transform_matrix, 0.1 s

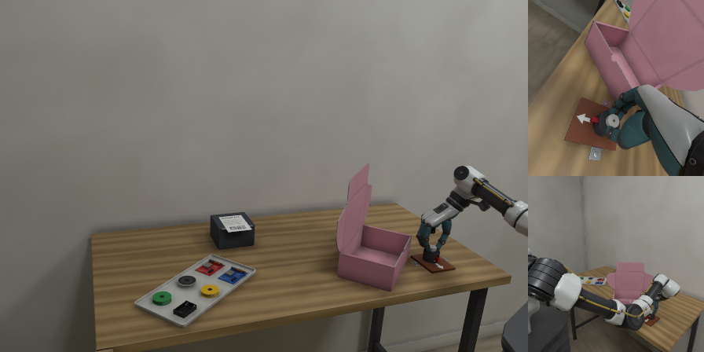R 541 -423 853, 0 -1 -100, 59 81 -1, 18, tips 15 31 123, 24 64 125, 6 63 125, -10 40 62, -21 40 56. Base. Camera -51 903 1510, 68 -66 -32, -69 -72 4
matrix: -0.808 0.589 -0.003 0.541 0.589 0.808 -0.009 -0.423 -0.002 -0.009 -1.000 0.853; gripper: 0.018; thumb: 0.015 0.031 0.123; index: 0.024 0.064 0.125; middle: 0.006 0.063 0.125; ring: -0.010 0.040 0.062; little: -0.021 0.040 0.056
base: 0.000 0.000 0.000

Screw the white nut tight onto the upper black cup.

matrix: -0.499 0.867 0.001 0.541 0.867 0.499 -0.002 -0.423 -0.002 -0.001 -1.000 0.853; gripper: 0.003; thumb: 0.016 0.042 0.120; index: 0.023 0.058 0.124; middle: 0.006 0.056 0.123; ring: -0.010 0.040 0.059; little: -0.021 0.040 0.054
